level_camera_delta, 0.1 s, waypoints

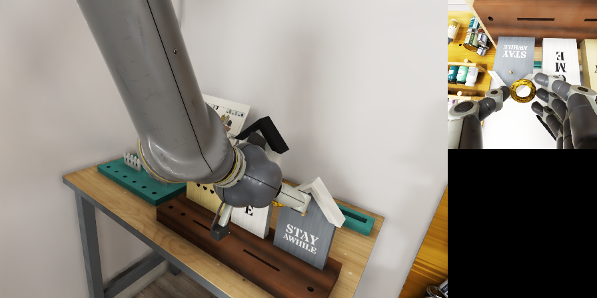R 122 268 458, 58 55 60, -73 4 68, 47, tips 0 -34 175, 30 29 177, 0 36 178, -30 29 177. Base. Camera 492, 3 38 93, 100 -8 0

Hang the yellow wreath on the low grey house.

R512510494503496490486t500505498i500501500m500490498r500501500 B499500500
